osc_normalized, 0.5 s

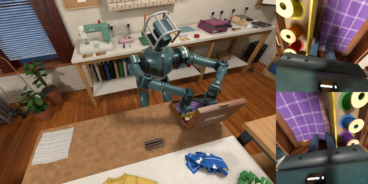R 460 60 35, 0 0 -100, 100 1 0, 24. L 460 252 34, 0 1 -100, -100 -1 0, 24. Base. Camera 979 -374 864, -71 13 -69, 24 97 -6

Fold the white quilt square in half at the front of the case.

[0.000, 0.001, 0.112, 0.000, 0.000, 0.000, 0.56, 0.001, -0.002, 0.110, 0.000, 0.000, 0.000, 0.56, 0.000, 0.000, 0.000]
